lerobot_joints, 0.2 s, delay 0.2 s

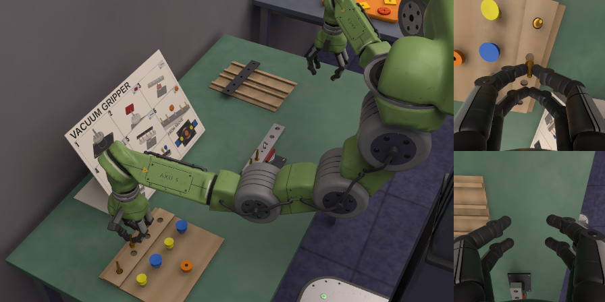R joints 46 -32 91 45 133 130 -91, 346 -469 149, 0 0 -100, -100 4 0, 47, tips 18 -32 146, 18 31 146, -18 31 146, -18 -32 146. L joints 10 21 31 47 41 -120 -142, 595 289 83, 1 1 -100, 99 13 1, 2, tips 18 9 147, 18 -9 147, -18 -5 146, -18 6 145. Torso joints 797. Base. Camera 70 877 1130, 30 -64 -71, -91 -42 0
{"right_j1.pos": 45.7, "right_j2.pos": -32.1, "right_j3.pos": 90.6, "right_j4.pos": 45.3, "right_j5.pos": 132.9, "right_j6.pos": 130.4, "right_j7.pos": -90.6, "right_grip.pos": 38, "right_thumb_x.pos": 18.4, "right_thumb_y.pos": -31.9, "right_thumb_z.pos": 146.1, "right_index_x.pos": 18.4, "right_index_y.pos": 31.4, "right_index_z.pos": 146.3, "right_middle_x.pos": -18.4, "right_middle_y.pos": 31.2, "right_middle_z.pos": 146.0, "right_ring_x.pos": -18.4, "right_ring_y.pos": -32.0, "right_ring_z.pos": 146.2, "left_j1.pos": 10.0, "left_j2.pos": 20.7, "left_j3.pos": 30.5, "left_j4.pos": 46.7, "left_j5.pos": 40.8, "left_j6.pos": -120.4, "left_j7.pos": -141.5, "left_grip.pos": 2, "left_thumb_x.pos": 18.4, "left_thumb_y.pos": 9.1, "left_thumb_z.pos": 146.6, "left_index_x.pos": 18.4, "left_index_y.pos": -9.2, "left_index_z.pos": 146.9, "left_middle_x.pos": -18.4, "left_middle_y.pos": -5.2, "left_middle_z.pos": 145.7, "left_ring_x.pos": -18.4, "left_ring_y.pos": 5.6, "left_ring_z.pos": 145.3, "t1.pos": 797.1, "forward.pos": 0.0, "left.pos": 0.0, "turn_left.pos": 0.0}

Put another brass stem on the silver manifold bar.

{"right_j1.pos": 45.8, "right_j2.pos": -32.1, "right_j3.pos": 90.6, "right_j4.pos": 45.4, "right_j5.pos": 132.9, "right_j6.pos": 130.4, "right_j7.pos": -90.6, "right_grip.pos": 37, "right_thumb_x.pos": 18.4, "right_thumb_y.pos": -32.7, "right_thumb_z.pos": 146.0, "right_index_x.pos": 18.4, "right_index_y.pos": 30.9, "right_index_z.pos": 146.2, "right_middle_x.pos": -18.4, "right_middle_y.pos": 30.7, "right_middle_z.pos": 146.0, "right_ring_x.pos": -18.4, "right_ring_y.pos": -32.1, "right_ring_z.pos": 146.2, "left_j1.pos": 8.4, "left_j2.pos": 18.1, "left_j3.pos": 33.1, "left_j4.pos": 48.1, "left_j5.pos": 42.2, "left_j6.pos": -122.8, "left_j7.pos": -139.0, "left_grip.pos": 0, "left_thumb_x.pos": 18.4, "left_thumb_y.pos": -2.9, "left_thumb_z.pos": 140.5, "left_index_x.pos": 18.4, "left_index_y.pos": 9.3, "left_index_z.pos": 137.9, "left_middle_x.pos": -18.4, "left_middle_y.pos": 9.5, "left_middle_z.pos": 138.1, "left_ring_x.pos": -18.4, "left_ring_y.pos": -8.3, "left_ring_z.pos": 137.9, "t1.pos": 797.1, "forward.pos": 0.0, "left.pos": 0.1, "turn_left.pos": 0.0}
